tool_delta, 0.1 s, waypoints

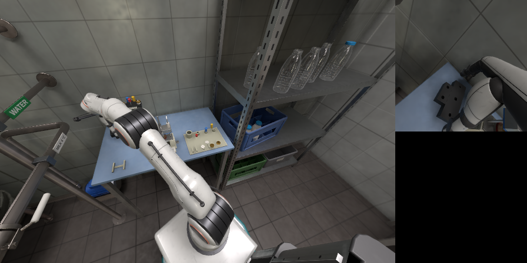R -556 608 660, 8 100 4, -48 0 88, 136, tips 21 -15 175, 34 148 177, 9 148 178, -14 57 94, -31 55 84. Base. Camera 1461, 0 70 71, 100 0 0

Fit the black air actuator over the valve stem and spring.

R504499521t500500500i500499500m500500500r500500500l500500500 B500500500
